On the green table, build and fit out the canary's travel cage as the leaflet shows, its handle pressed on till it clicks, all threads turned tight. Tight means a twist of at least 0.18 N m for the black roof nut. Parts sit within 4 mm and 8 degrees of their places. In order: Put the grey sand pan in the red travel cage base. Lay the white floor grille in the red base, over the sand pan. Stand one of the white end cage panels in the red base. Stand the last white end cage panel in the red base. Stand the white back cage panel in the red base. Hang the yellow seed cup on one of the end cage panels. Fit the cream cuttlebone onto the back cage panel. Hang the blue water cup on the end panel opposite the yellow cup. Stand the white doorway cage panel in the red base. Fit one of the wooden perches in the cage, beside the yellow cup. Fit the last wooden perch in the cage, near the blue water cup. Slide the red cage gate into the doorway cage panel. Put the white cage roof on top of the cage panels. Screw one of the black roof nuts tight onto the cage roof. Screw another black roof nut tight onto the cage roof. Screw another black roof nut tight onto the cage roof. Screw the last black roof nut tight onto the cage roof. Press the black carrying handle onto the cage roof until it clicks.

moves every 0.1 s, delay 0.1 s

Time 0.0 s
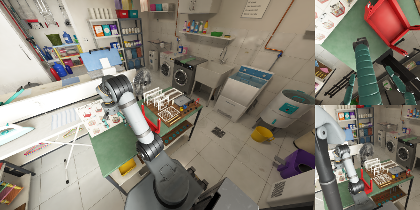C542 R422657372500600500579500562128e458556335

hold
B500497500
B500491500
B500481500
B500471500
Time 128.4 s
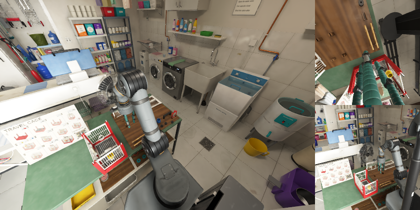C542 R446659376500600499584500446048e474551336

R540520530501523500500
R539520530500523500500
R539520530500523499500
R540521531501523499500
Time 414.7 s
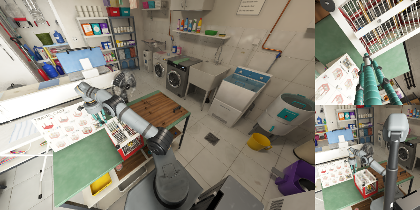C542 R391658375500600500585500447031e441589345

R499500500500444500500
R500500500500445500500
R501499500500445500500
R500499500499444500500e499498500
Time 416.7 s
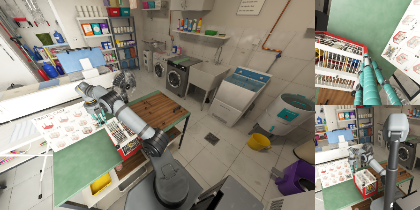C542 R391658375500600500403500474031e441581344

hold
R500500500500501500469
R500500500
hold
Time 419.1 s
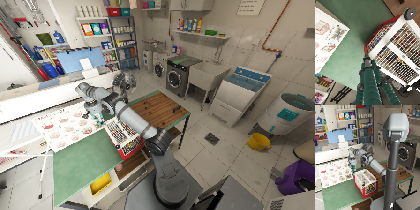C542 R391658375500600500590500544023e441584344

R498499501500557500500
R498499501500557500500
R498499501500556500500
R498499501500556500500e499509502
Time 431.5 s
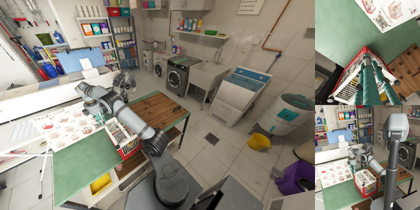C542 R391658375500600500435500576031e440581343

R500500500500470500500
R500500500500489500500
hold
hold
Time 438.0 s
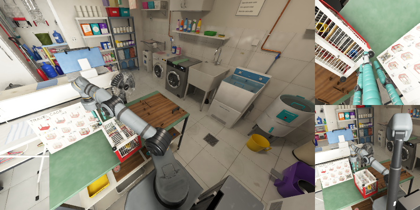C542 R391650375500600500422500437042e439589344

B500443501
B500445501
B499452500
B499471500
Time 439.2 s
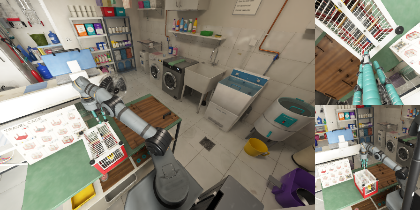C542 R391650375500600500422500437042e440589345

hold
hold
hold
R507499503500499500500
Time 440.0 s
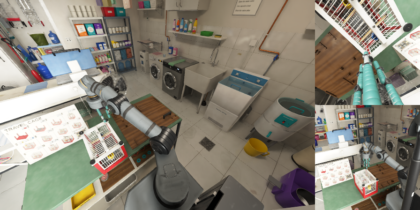C542 R400649380500600500425500434042e447588348

R549509522499495500500
R548513522499495500500
R547514522499495500500
R547515522500495500500e537506509
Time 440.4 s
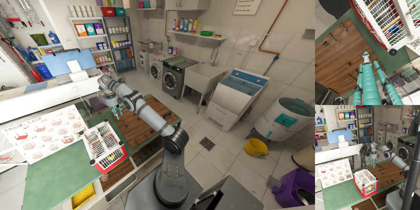C542 R421653390500600500430500429042e465587353

R548515522500495500500
R548515522500495500500
R547515522500495500500
R547516523500495500500
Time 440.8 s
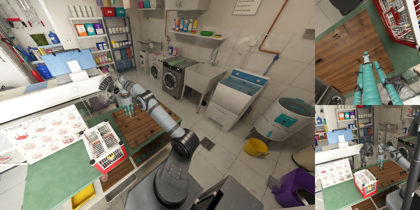C542 R442660399499600500436500423041e481589356

R547515523499495499500
R548515522500495499500
R547515522500495500500e529508510
R548515522500495500500e529511510
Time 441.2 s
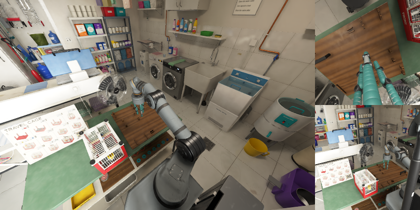C542 R463667409500600500442500419041e495590360

R548515523500495500500
R547516523500495500500
R547515523500495500500
R547515523501495500500
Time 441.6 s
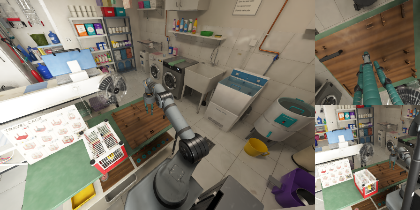C542 R483674419500600499449499414041e506594365

R548515522501495500500
R548515523501495500500
R547514523501495500500
R544514522500495500500e521515514
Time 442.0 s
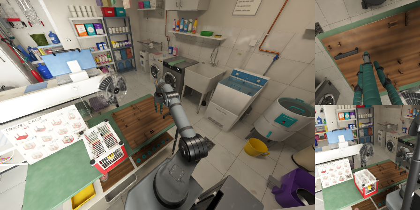C542 R504680429500600500455500410042e517598371

R540513520500496500500e518515513
R531510515501497499500e512511511
R520507510501498499500e507508507
R511503506e504505503
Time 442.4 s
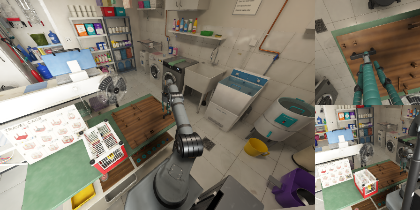C542 R520685436499600499461499408041e525603377

R506502503
hold
hold
R500499500500499500500
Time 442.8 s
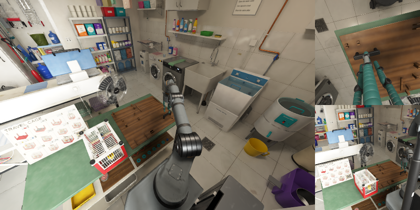C542 R522686437500600500461500408041e526605379

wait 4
R499500500
hold
R499500500
hold
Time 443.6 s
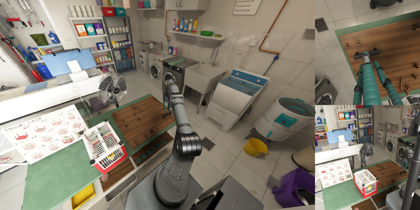C542 R522686437500600500462500408042e526605379

hold
hold
R500505500
R501512500
R501519500
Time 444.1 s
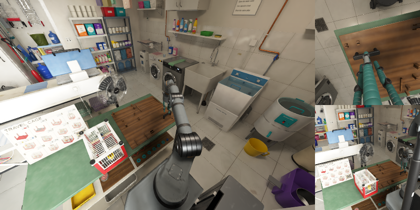C542 R522687437500600500462500408041e526606379

R501522500501501500500
R500519500
R500513499
R500507500
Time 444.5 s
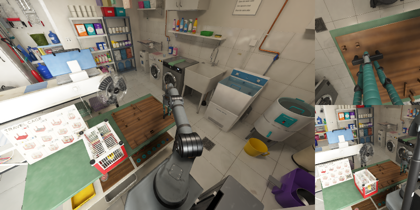C542 R522695437500600500461500408041e526611379

R500504500
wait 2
R500500500
hold
R500500500500500499460
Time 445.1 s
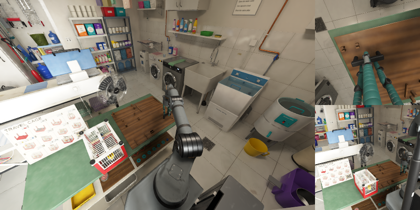C542 R522697437500600501461500408041e527612379

R500500500500500499460
R499500500500500500460
hold
hold
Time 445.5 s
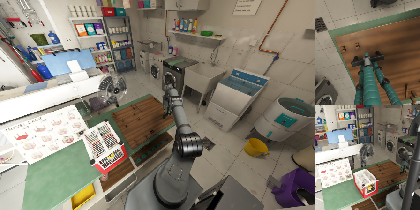C542 R522697437500600501461501408029e526612379

hold
hold
hold
hold
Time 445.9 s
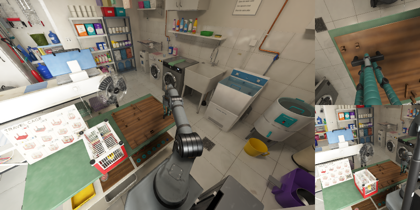C542 R522697437500600501461501408027e526612379

hold
R499492499500499500500
R496484497500498500500
R488476490500495500500
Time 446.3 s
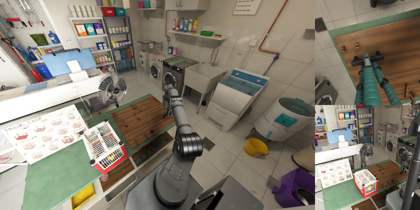C542 R522696436500600501461501408027e526611378

R478472482499492500500e494478484
R468473475499488500500
R462478470499486500500
R459480468499485500500
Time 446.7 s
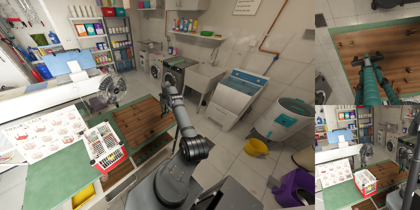C542 R513686430500600501473501404027e524602372

R459480468499485500500
R460480469498485500500
R460480469498485500500e481483481
R459480469499485501500e482484480
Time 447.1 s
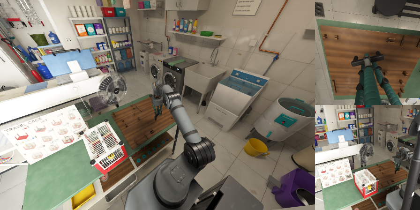C542 R496677417501600501495501400027e516592362

R460481468499485500500e481484480
R460480468499485500500e480483482
R459480469499485500500e480484482
R460480469499485500500e480487484
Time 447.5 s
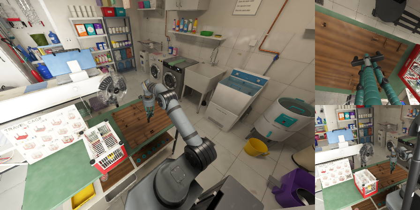C542 R478667403500600501518501402027e508584353

R460480469499485500500
R460480470499484500500
R460480470499485500500
R460481469499485500500
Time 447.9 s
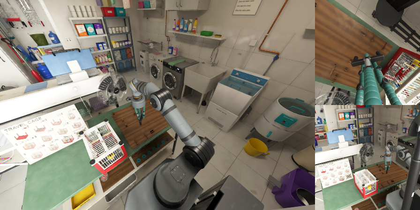C542 R461658390500600501540501408027e499578346

R460481469500485500500
R460480469500485500500
R460480469500485500500
R460480470500485500500e473497490
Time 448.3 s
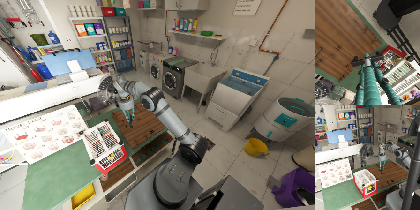C542 R443650376500600501560500420027e489573340

R460481470499485500500
R459483469499485500500
R459487468500484500500
R458491467500484500500
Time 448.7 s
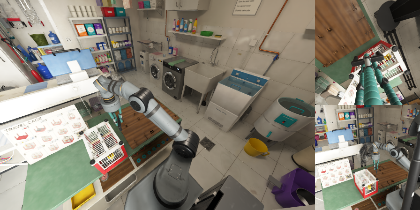C542 R426642363500600500576500436027e477572335

R458494467500484500500
R459496470500485500500
R463498472500486501500
R472500479500490501500
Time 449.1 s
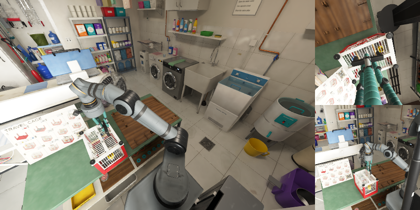C542 R408639349501600500590499456027e463572330

R482500486500493501500
R490500493500496501500
R496500497
R498500499500499500500
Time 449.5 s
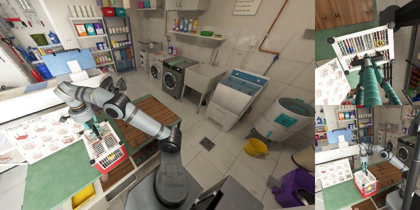C542 R399639342500600500594500467027e455573327

R499500499
hold
hold
hold
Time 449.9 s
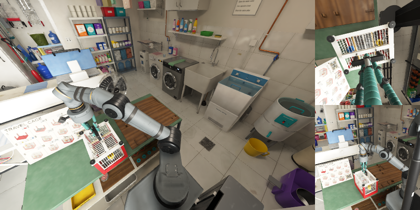C542 R398639341500600500595500467027e454573327

hold
R501505501e501506501
R501510501
R501510501
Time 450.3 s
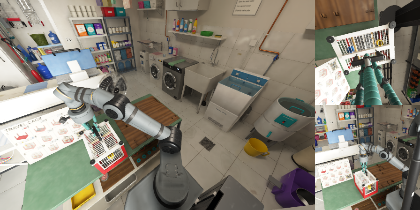C542 R398640342500600500595500467027e455574327

R500507501
R500503500
hold
hold
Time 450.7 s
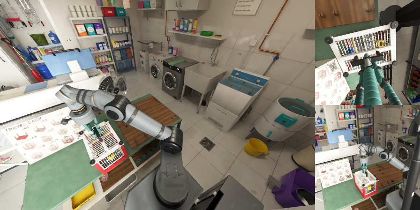C542 R398643342500600500595500467027e455576327

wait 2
R500503500
R499506500
R499506500
R500504500
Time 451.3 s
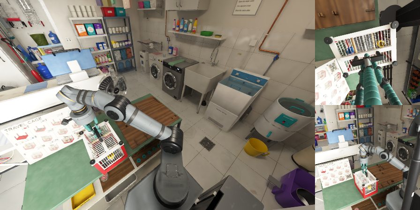C542 R398644342500600500594500467027e455576327

hold
R500501500
hold
hold
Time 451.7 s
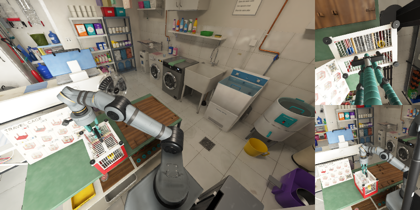C542 R398645342500600500594500467027e455577327

hold
R500504500
R500508500
R500510500
R500509500
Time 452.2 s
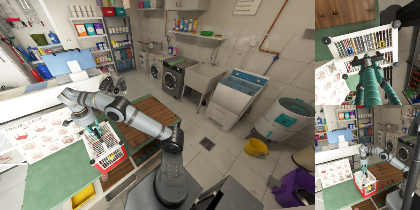C542 R398647342500600500595500467027e455578327

R500511500
R500512501
hold
hold
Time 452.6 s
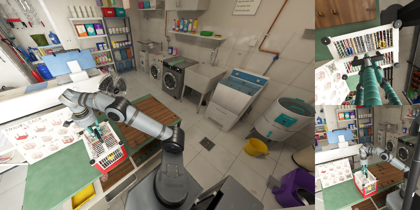C542 R398647342500600501595501467027e455578328

R499512501
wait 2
R499508501
R499505501
R499502501
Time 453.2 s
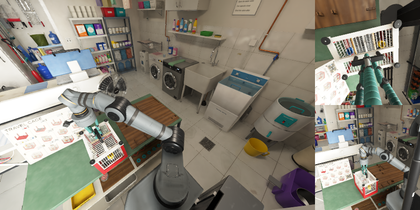C542 R398647342500600501595501467027e454578328

R499498500
R499497500
R499495501
hold
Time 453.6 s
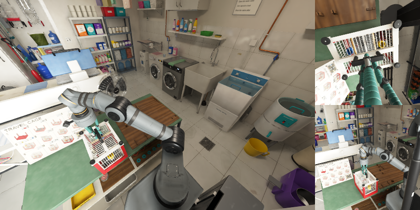C542 R398647342500600501595500467027e456578327

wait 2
R499495500500500500533
hold
R500496501
hold
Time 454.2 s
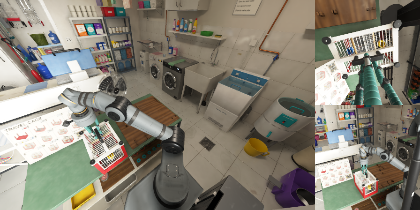C542 R398646342499600501595501467034e456577327

hold
hold
hold
hold
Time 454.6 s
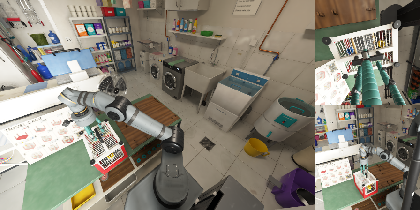C542 R398646342500600501595500467060e455577327

R500496500
R500488500
R501476499
R502465496
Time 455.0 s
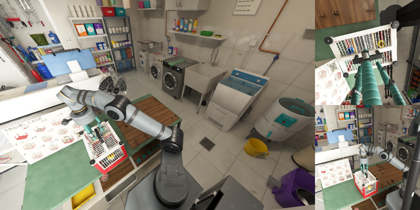C542 R398642342500600501594500467060e455576327

R505459493
R508459489
R509465488500500499500
R508474490
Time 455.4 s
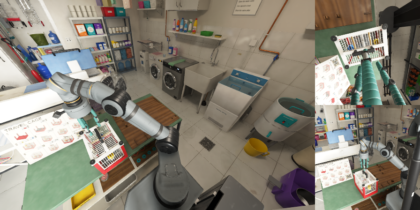C542 R401625338499600500595501467060e457567325

R505484494
R503492497
R501496499
hold
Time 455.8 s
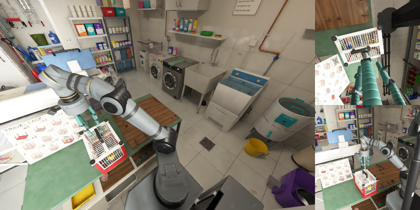C542 R403619336500600500594500467060e458562323

hold
hold
hold
hold
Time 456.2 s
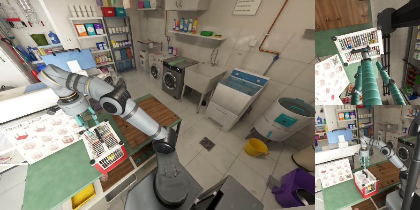C542 R403619336500600500595500467060e457562323

hold
hold
hold
hold
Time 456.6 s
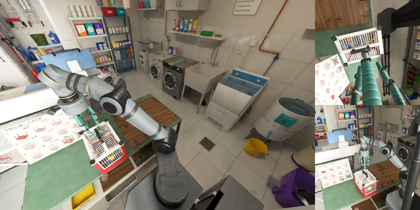C542 R403619336500600500595500467060e457562323

hold
hold
hold
hold
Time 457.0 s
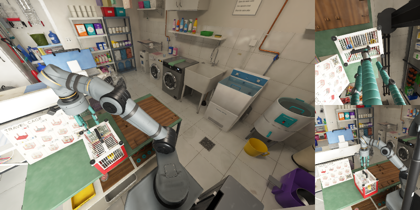C542 R403619336500600500595500467060e457562323

done
